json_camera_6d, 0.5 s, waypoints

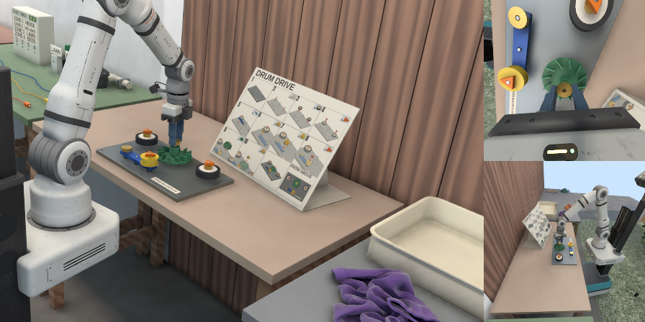R -204 -66 1709, -10 91 39, 39 -33 86, 29. Camera 706, 11 -91 -39
{"arm": {"position": [-0.204, -0.066, 1.709], "rotation": [-0.914, -0.240, 0.328, 0.394, -0.327, 0.859], "gripper": 0.029}}

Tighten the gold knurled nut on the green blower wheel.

{"arm": {"position": [-0.206, -0.065, 1.710], "rotation": [-0.050, -0.396, 0.917, 0.993, 0.076, 0.087], "gripper": 0.039}}
